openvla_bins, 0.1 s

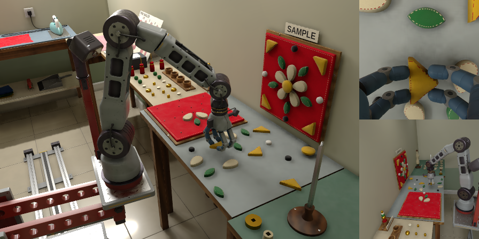R 152 104 1257, 5 87 49, 56 38 -74, 22, tips 18 -19 130, 18 19 131, -18 20 131, -18 -19 130. Base. Camera 756, -5 -87 -50

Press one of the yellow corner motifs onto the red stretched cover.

119 121 133 129 142 135 15 128 128 128 128 128 128 128 128 128 128 128 128 128 128 128
